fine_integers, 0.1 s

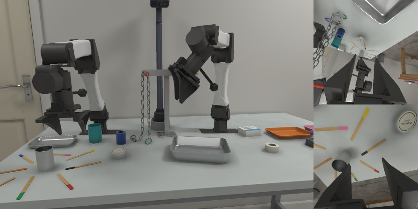R 400 -292 921, -1 2 -100, -5 100 2, 75. L 325 69 1011, 9 -64 -77, 97 23 -8, 45. Camera 1043 -10 1131, -98 -1 -19, 0 100 -1
40003,-29221,92070,762,-31359,-288,7500,32531,6878,101086,15595,20381,-6551,4543

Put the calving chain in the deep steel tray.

40004,-29218,92071,763,-31359,-288,7500,31364,5060,101885,16347,19021,-7598,4035
